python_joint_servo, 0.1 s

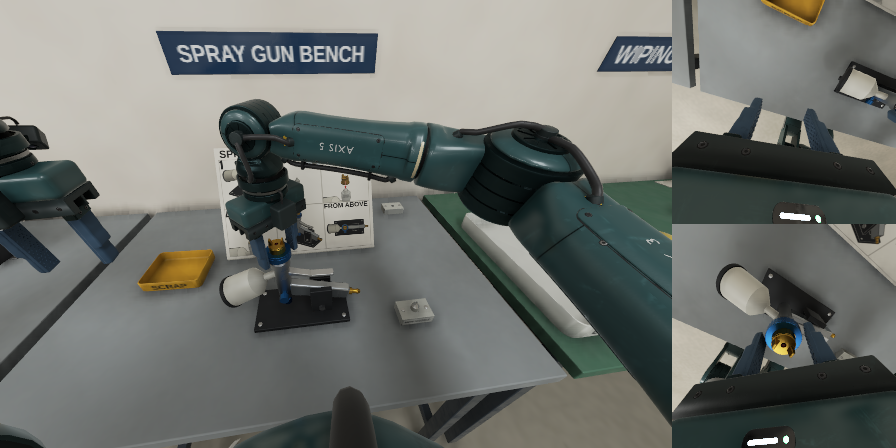R joints 102 -7 -87 75 -79 95 -152, 405 124 176, 0 0 -100, 81 -58 0, 54. L joints 151 81 -121 121 -67 110 -122, 310 360 245, 0 0 -100, 28 -96 0, 59. Torso joints 363. Base. Camera 116 5 456, 80 4 -60, 5 -100 0
right.servo_j([1.786, -0.125, -1.512, 1.304, -1.371, 1.653, -2.646])
right.gripper.move(0.054)
left.servo_j([2.639, 1.414, -2.116, 2.116, -1.164, 1.924, -2.125])
left.gripper.move(0.059)
torso.move(0.363)
base.move(0.000, 0.000, 0.000)

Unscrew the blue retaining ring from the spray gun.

right.servo_j([1.802, -0.124, -1.528, 1.304, -1.352, 1.640, -2.273])
